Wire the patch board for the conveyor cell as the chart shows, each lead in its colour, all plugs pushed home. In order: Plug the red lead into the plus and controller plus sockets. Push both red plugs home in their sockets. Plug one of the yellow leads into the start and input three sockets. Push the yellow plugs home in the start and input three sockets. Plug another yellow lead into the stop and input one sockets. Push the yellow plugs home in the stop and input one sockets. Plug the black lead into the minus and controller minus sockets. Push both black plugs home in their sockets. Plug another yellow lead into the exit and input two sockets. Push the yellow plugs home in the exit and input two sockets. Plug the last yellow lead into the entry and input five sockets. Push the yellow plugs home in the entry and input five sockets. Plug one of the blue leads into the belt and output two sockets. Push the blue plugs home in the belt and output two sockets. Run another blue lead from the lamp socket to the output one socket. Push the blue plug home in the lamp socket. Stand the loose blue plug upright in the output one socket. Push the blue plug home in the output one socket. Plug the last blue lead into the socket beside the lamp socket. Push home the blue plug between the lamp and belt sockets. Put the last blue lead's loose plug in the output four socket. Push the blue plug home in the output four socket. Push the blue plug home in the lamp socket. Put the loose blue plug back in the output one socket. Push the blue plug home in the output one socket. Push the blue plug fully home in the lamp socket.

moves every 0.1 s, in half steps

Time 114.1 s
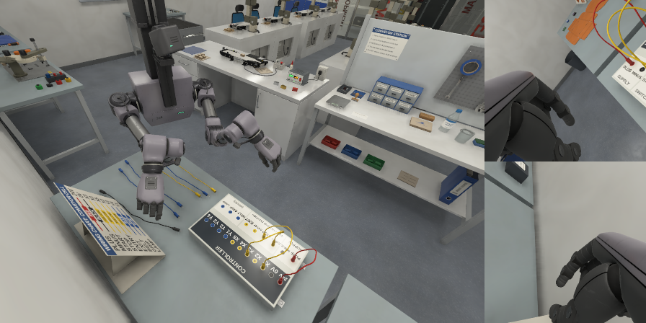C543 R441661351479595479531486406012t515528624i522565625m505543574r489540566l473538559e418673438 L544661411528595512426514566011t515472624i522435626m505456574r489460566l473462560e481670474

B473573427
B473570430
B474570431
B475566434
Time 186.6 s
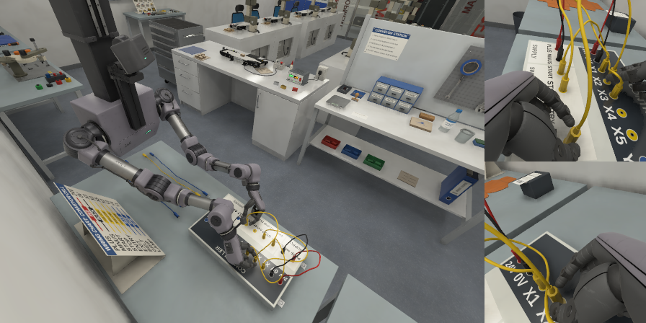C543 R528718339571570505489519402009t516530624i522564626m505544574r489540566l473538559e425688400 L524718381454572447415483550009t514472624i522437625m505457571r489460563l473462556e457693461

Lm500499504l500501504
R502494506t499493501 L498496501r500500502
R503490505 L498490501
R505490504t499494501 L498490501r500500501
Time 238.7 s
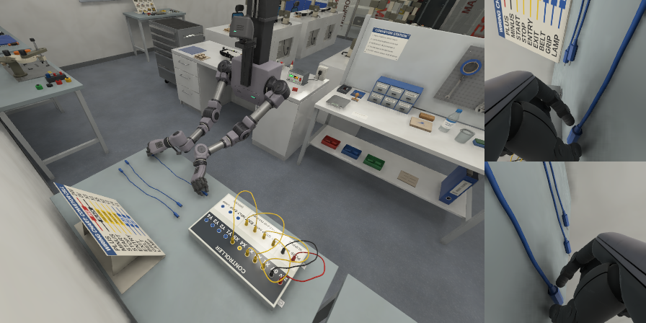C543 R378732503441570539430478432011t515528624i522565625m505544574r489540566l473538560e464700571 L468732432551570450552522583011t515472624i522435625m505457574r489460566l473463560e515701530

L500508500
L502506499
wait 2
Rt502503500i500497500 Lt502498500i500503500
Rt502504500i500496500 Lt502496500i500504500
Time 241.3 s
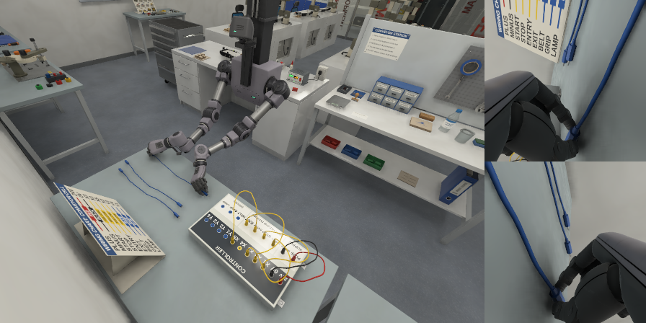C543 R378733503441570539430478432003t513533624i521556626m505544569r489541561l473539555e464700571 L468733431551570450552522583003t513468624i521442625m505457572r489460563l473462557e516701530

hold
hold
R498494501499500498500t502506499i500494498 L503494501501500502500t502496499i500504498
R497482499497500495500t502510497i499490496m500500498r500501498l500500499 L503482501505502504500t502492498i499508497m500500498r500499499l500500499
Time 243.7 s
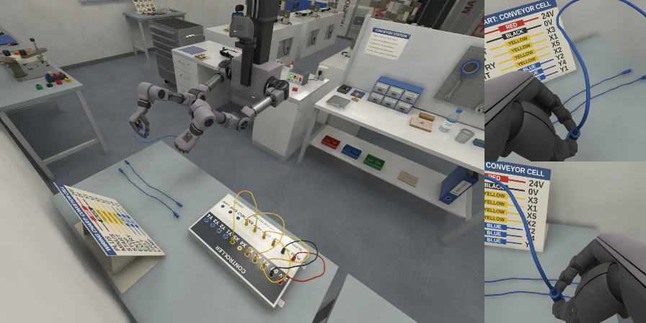C543 R389675476532589467418509444002t513533624i521556625m505545566r488542558l472539553e443664561 L440675455479589540570485569001t513466624i521444625m505456563r488457556l472460551e510668509

R537442451476502471500t502509498i500492497l500500499 L432442553531508525500
R537444451476502471500t501507498m500500498r500501498 L432446553530506523500
R533456459481502475500t501508498i499491497l500501498 L442456546525506519500
R525468469485502481500t502509497i499490496m500500499 L454468536519504514500
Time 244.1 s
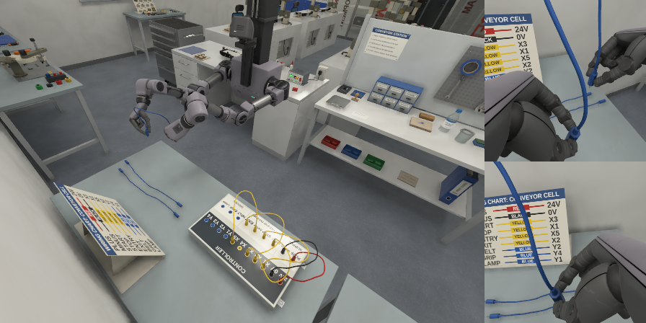C543 R396664467547576455419516443002t513534624i521556625m505545564r488543557l472539552e443655560 L428664465470576557576483563001t513466624i521444625m505456563r488457556l472460551e507660509

R515484483t502508498i499492497 L475484519510502508500
R506494494t503504499i500495498 L490494507t503491497i499508497m500499499r500500499
Ri500496499m500500501r500499501l500499501 Lt503494499i500505499m500499500
Rm500500502r500499502l500499502 Lt503496499i500503499m500500501r500500501l500501501
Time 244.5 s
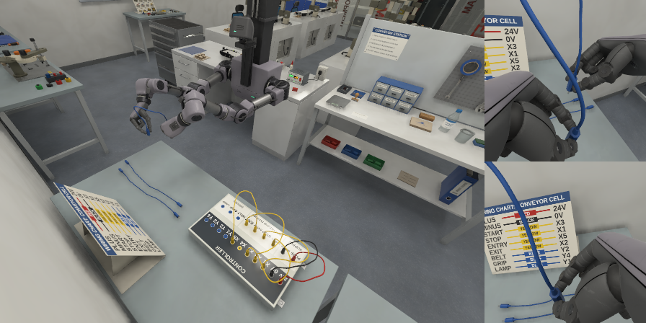C543 R399661464551571451420518443002t513533624i521556625m505545564r488543557l472540551e443654560 L423661469468571562578483560002t513466624i521444625m505455563r488457556l472460551e507658510

Rm500500503 L500502500501500502500t502496499i500504499m500501503r500501503
Rt501504499r500500502l500500502 Ll500501502
Lm500500502
hold
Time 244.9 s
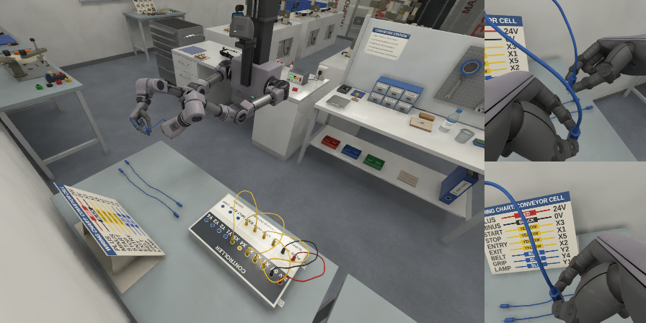C543 R399661464551571451420517443003t514533624i521557626m505545566r488542559l472539553e443654560 L423661469467571563578483560002t514467624i521443626m505456566r488458558l472461553e507658510

hold
hold
hold
hold
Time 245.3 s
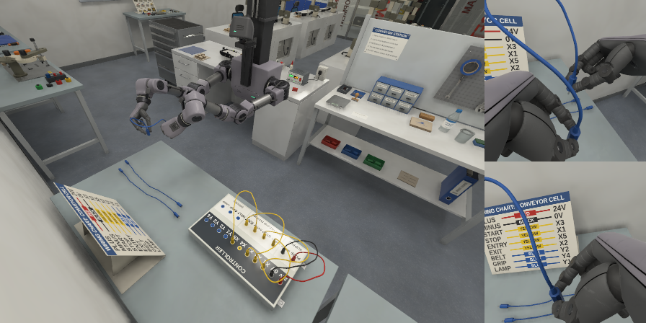C543 R399661464551571451420517443003t514533624i521557626m505545566r488542559l472540554e443654560 L423661469467571563578483560002t514467624i521443626m505456566r488458558l472461553e507658510

hold
hold
hold
hold
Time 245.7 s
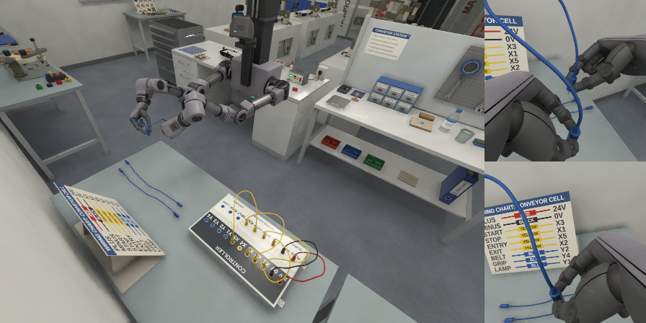C543 R399661464551571451420517443003t514533624i521557626m505545566r488542559l472540554e443654560 L423661469467571563578483560002t514467624i521443626m505456566r488458558l472461553e507658510

hold
hold
Lt500495499m500500501r500500501
B501501501
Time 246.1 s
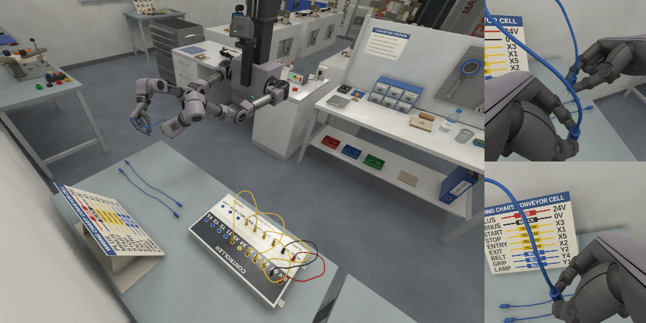C543 R399661464551571451420517443003t514533624i521557626m505545566r488542559l472540554e443654560 L423661469467571563578483560002t514467624i521443626m505456566r488458559l472461553e507658510

B504506503
B510515508
B518525514
B525535520
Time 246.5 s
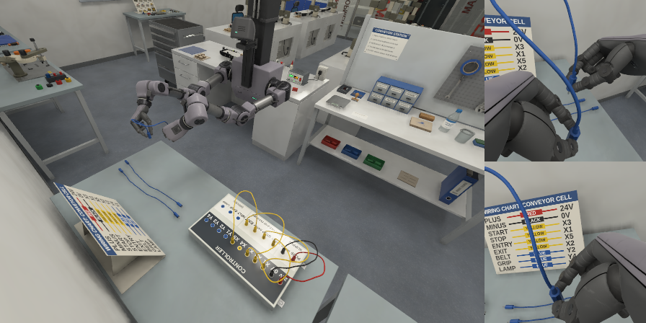C543 R403661456552571452421518441003t514533624i521557626m505545566r488542559l472540554e446654552 L428662461466571562577483562002t513466624i521443626m505456567r488458559l472461553e511658503

L502496492 B530543524
Rt500504499l500499500 B534549527
B537554530
B539557532
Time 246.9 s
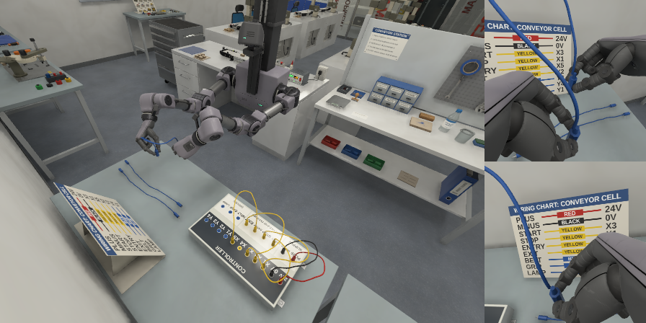C543 R422661423555571456426517435003t513533624i521557626m505545566r488542559l473539554e458654522 L446661430461571559572483568002t513466624i521443626m505456567r488458559l472461553e526658478

B538556532
B538556531
B535551528
B532546526
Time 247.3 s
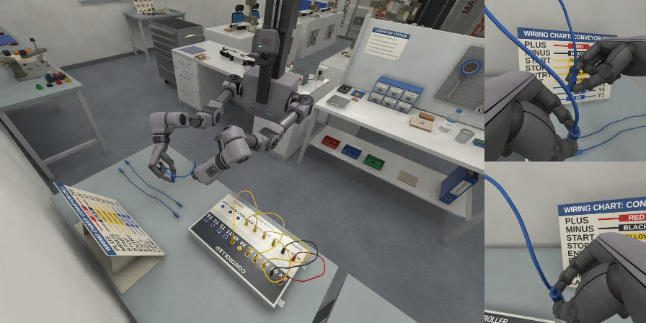C543 R447661387559571461432517429003t513533624i521556626m505545566r488542559l473539554e474654490 L471661397456571555566483574002t513466624i521443626m505456567r488458559l472461553e545658452

B527538522
B520529517
B514520511
B506509505
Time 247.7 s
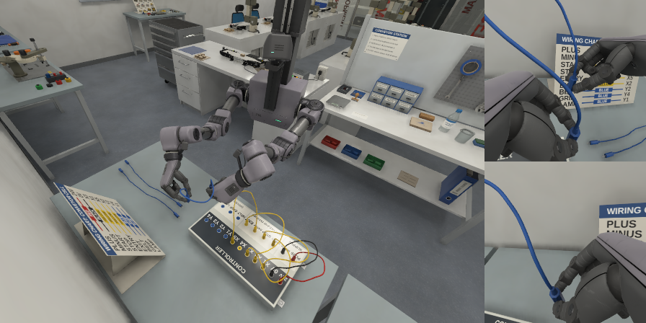C543 R464661367561571464436517425003t513533624i521556626m505545566r488542559l473539554e484654471 L486661378453571553562483577002t513466624i521443626m505456567r488458559l472461553e558658438

hold
hold
hold
R502500499499500498500
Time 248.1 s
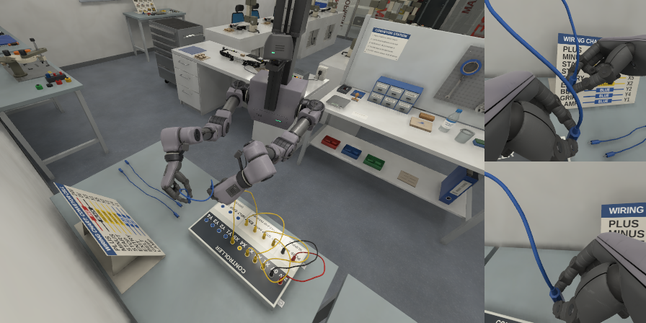C543 R464661367561571465436517425002t513533624i521556626m505545566r488542559l473539554e485654471 L486661378453571553562483577002t513466624i521443626m505456567r488458559l472461553e558658437

hold
hold
hold
hold
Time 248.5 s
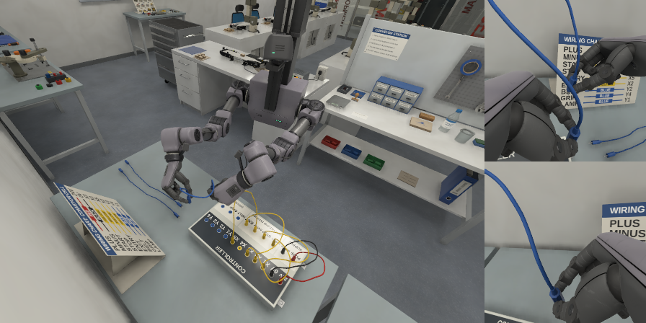C543 R464661367561571464436518425002t513533624i521556626m505545566r488542559l473539554e485655471 L487661378453571553561483577002t513466624i521443626m505456567r488458559l472461553e558658437

hold
hold
hold
hold
hold
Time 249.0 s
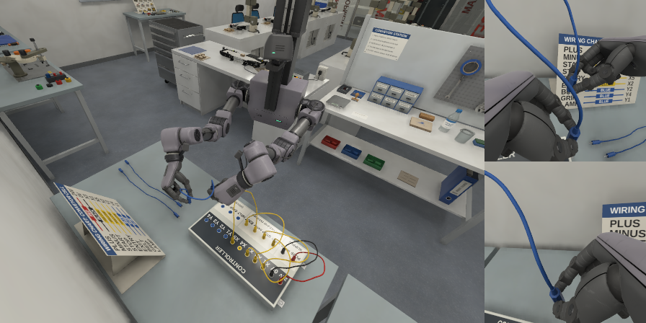C543 R464661367561571464436518425002t513533624i521556626m505545566r488542559l473539554e485655471 L487661378453571553561483577002t513466624i521443626m505456567r488458559l472461553e558658437

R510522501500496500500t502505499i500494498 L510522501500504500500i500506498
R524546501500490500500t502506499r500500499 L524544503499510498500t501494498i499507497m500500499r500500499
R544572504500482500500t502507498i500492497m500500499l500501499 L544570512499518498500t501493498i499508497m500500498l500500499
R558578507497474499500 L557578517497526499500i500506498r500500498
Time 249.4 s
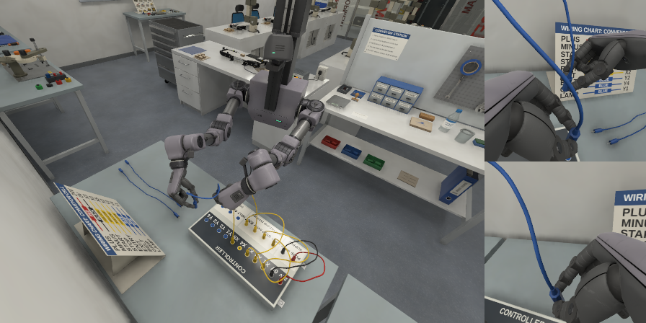C543 R470671368564571470443517420002t513533624i521556626m505545566r488542558l473539553e486661471 L493671379459572556568483572002t512467624i521444625m505456566r488458559l472461553e561665437

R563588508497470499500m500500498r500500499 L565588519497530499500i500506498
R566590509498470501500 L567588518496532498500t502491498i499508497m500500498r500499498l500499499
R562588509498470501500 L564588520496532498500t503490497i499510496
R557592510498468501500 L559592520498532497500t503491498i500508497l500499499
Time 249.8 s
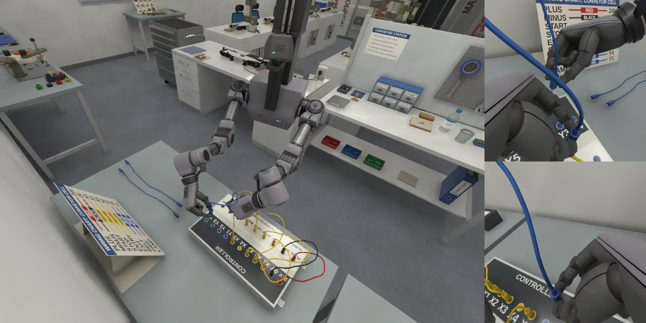C543 R484690370569571483461516409002t513533624i521556625m505545564r488542558l472540553e491672473 L507689384473574562582484555001t512466624i521444625m505456564r488457556l472460552e568678437

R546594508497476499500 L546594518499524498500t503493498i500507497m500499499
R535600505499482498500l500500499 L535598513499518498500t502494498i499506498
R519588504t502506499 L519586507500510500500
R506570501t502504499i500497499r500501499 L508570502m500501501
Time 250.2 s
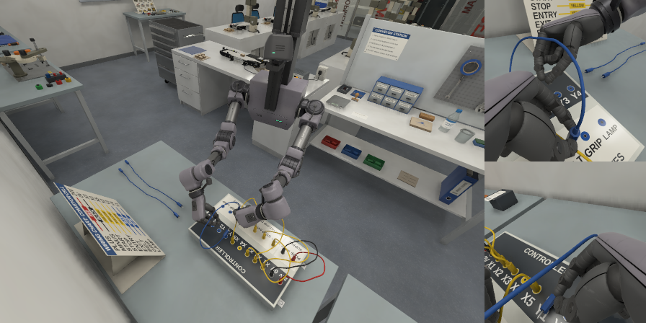C543 R490708371570570490472515405000t514539623i521550623m505545564r488542558l472540552e493678475 L513708386480574564587484546002t513466624i521443625m505455563r488457556l472460551e573687438

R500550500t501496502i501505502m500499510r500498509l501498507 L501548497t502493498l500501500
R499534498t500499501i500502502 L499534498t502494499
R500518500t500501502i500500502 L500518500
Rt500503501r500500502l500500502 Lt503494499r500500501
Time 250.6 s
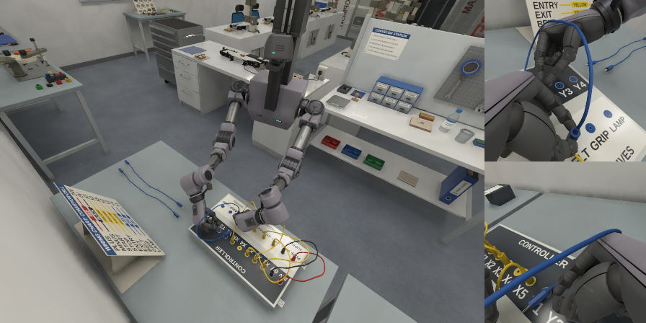C543 R490715371570570490472515405000t515538624i521552626m505543574r489540566l473537559e493679475 L513714386480574564587484546001t513466624i521444625m505456564r488457556l472460551e574689439

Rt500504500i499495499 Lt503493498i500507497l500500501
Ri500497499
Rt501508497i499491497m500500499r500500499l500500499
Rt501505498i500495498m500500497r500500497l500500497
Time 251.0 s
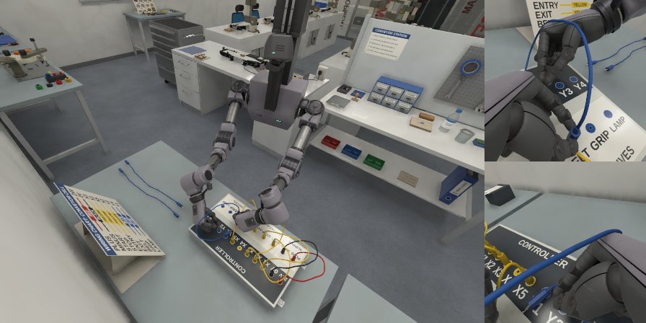C543 R490715371570570490471515405000t515540624i521550625m505544574r489540566l473538559e493680475 L513714386480574564587484546001t514466624i521444625m505456564r488457557l472460552e574689439

hold
R500496500t501501500i500499500l500500499 L500492500i500507498m500500501
R500490500t501493500i501509501m500500501r500500501l500500502 L500478500t502494499
R500480500t500487500i501516500m500500503r500500502l500500503 L500456500r500501501
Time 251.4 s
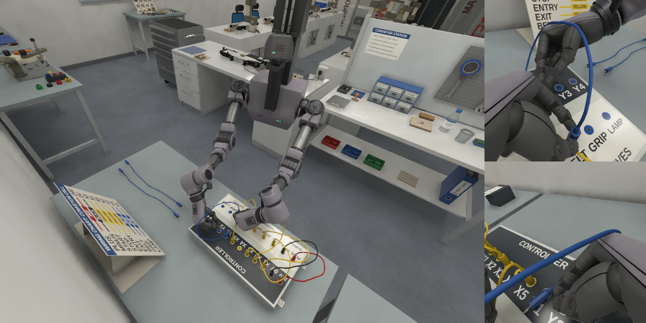C543 R490713371570570490471515405000t515537624i521553626m505543572r489540564l473537558e493680475 L513711386480574564587484546002t514467624i521444625m505456565r488457557l472460552e574688439

R500470500t500486500i501517500r500500502 L499436498i500506498m500500501l500500501
R495466511 L486424493493498507500
R491464523r500500501 L469420487487494516500m500500501r500500501
R486468536500502500500i500501500 L460428483482490524500
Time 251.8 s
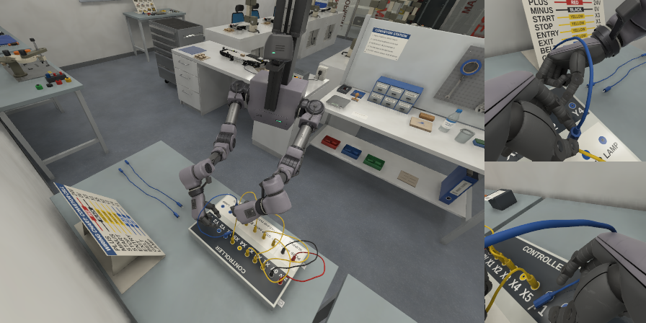C543 R489706374570571490471515405016t515525624i522568626m505544574r489540566l473538559e493682476 L509696384473576558587493549002t514467624i521444625m505456566r488458559l472460553e572685438

R485468542 L456432481480488528500
R486470543 L456432481477488530500
R486470541500500500500 L456434481477488530500t501492498i499508498
R485470542 L459434482477486530500i499509497m500500499r500500499l500500499
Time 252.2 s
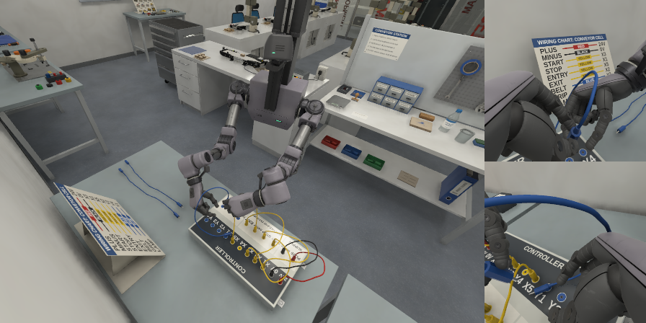C543 R486700383570571488469514406016t515525624i522568626m505544574r489540566l473538559e494690480 L499682379452577543581519555001t514466624i521444626m505456566r488458559l472460553e570685439

R485470542500500500500 L463436481476486528500t502490497i499510496m500500498r500500498
R485468542499500498500 L466436482476486528500t503489497i499511496r500499498l500500498
R485470542499502498500 L467434483477488530500t503488496i499511495m500499498r500499498
R483470543 L471434486477488530500
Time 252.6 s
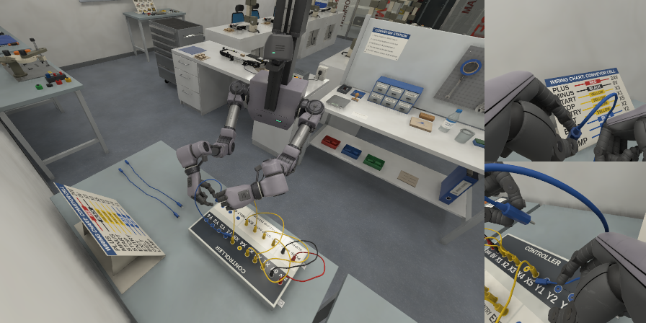C543 R482693392570570486468514406016t515525624i522568626m505544574r489540566l473538559e492695484 L492668375434571525569544557001t513466624i521444625m505455563r488457556l472460551e568685441

R485470542 L475436488477488530500
R485468542500500500500 L479436490477486530500l500499500
R485468542 L481436493477486530500
R483470543500500500500 L487436494477488530500
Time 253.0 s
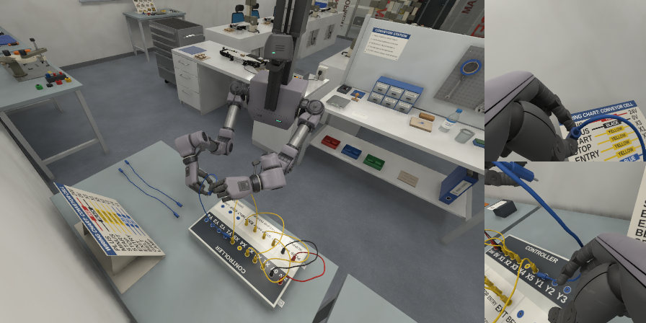C543 R480688400569571486467513406016t515525624i522568626m505544574r489540566l473538559e490697486 L487656373421560509555564554001t513466624i521444625m505455563r488457556l472460551e565687443

R485470542500500500500 L489438495477488530500
R485468542500502500500 L492438498477488530500
R485468542 L496440501477488530500
R483474543 L499438503477486530500
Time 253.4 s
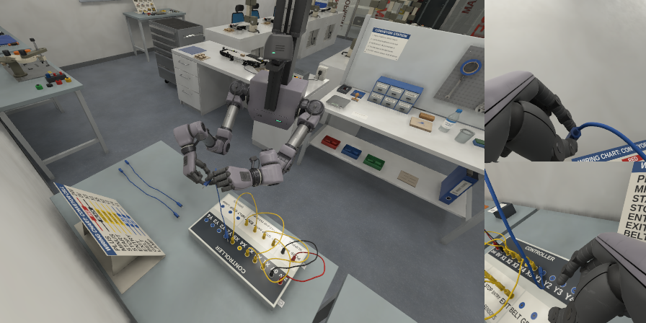C543 R476681409569571485466513407016t515525624i522568626m505544574r489540566l473538559e485699489 L485640371409540491533584544001t513466624i521444625m505455563r488457556l472459551e563688446

R485480542500500500500 L502438506478486529500
R485488542 L505438511478488529500
R485496542500502500500 L511438512476488528500
R485500542 L513440516476488528500
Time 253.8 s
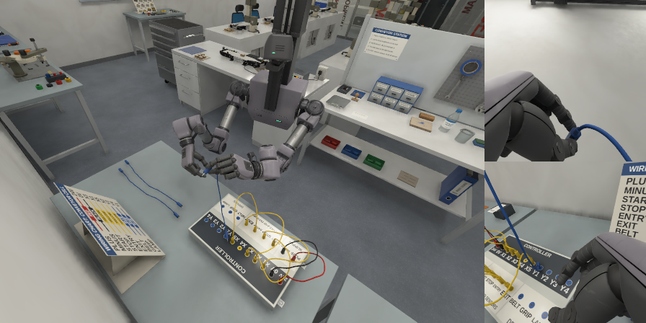C543 R473679417569571484465513407016t515525624i522568626m505544574r489540566l473538559e480702493 L486629373405522480514593533001t513466624i521444625m505455563r488457556l472459551e561690449

R483500543 L517436518477488530500
R483500543500500500500 L519438521477488530500t505489497
R483500540 L520438523477488530500
R490500531 L517428518482490524500
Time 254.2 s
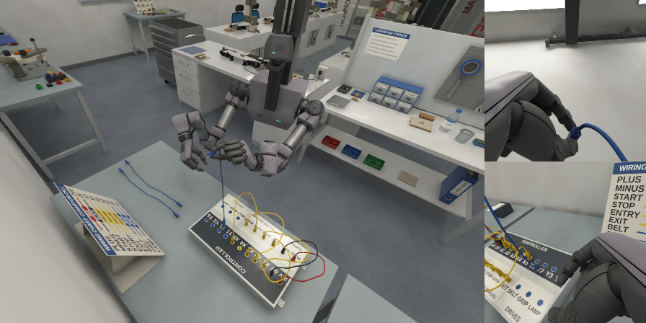C543 R470679426568571483465512407016t515525624i522568626m505544574r489540566l473538559e474705500 L490615376405497469492598517001t514466624i521444625m505455563r488457556l472459551e560691451

R493500522499502498500 L511412512488494515500t504492498i499508497
L504398507t503495499i499505499
R498500501500500500500 L502392503m500501502r500501501l500501501
L500404500t503494498r500501502l500501502
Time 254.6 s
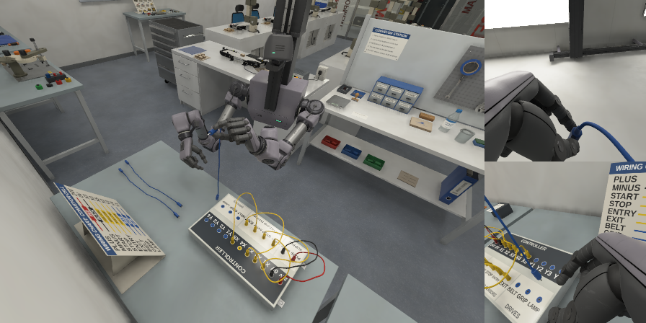C543 R469679428569571483464512408016t515525624i522568626m505544574r489540566l473538559e471706504 L492592378406489467485598511002t515467624i521444626m505455564r488458557l472460552e556682447

L500424500t502492498i499507497m500501502
L502456499t502494499i500505498
L500484500m500500501r500500501
Lm500500501
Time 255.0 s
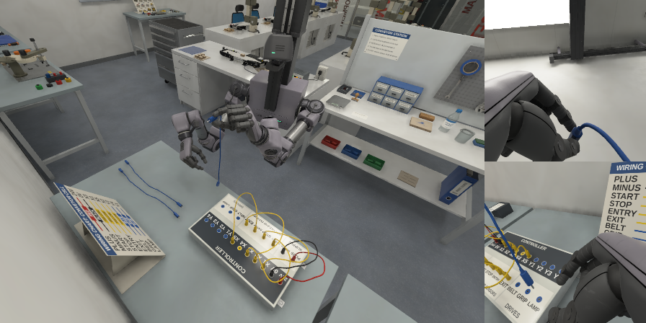C543 R469679428569571483464512407016t515525624i522568626m505544574r489540566l473538559e471706503 L492584378406490467485598512002t515467625i521444625m505456566r488458558l472460553e555674444

Ll500501501
Lm500500501
hold
hold
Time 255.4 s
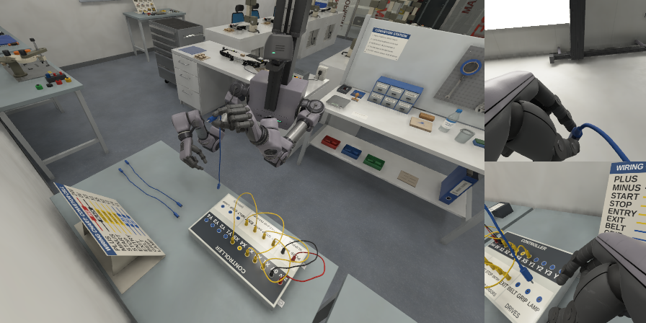C543 R469679428569571483464512407016t515525624i522568626m505544574r489540566l473538559e471706503 L492584378406489467485598512002t515467625i521444625m505456567r488458559l473461554e555674445

hold
hold
hold
hold
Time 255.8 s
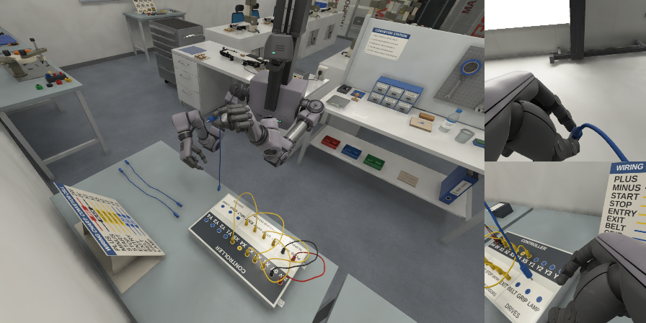C543 R469679428569571483464512407016t515525624i522568626m505544574r489540566l473538559e471706503 L492584378406489467485598512002t515467625i521444625m505456567r488458559l473461554e555674445

hold
hold
hold
Lt501493498
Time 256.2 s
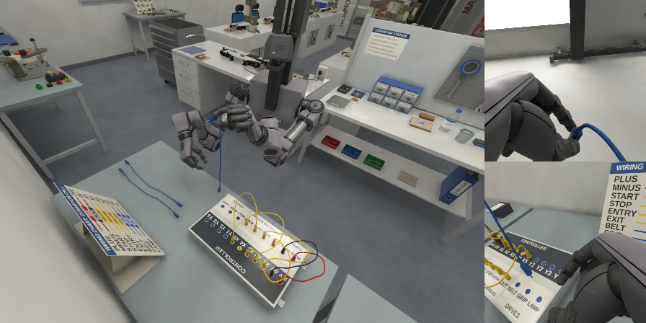C543 R469679428569571483464512407016t515525624i522568626m505544574r489540566l473538559e471706503 L492584378406489467485598512002t515467625i521444625m505456567r488458559l473461554e555674445

hold
hold
hold
hold
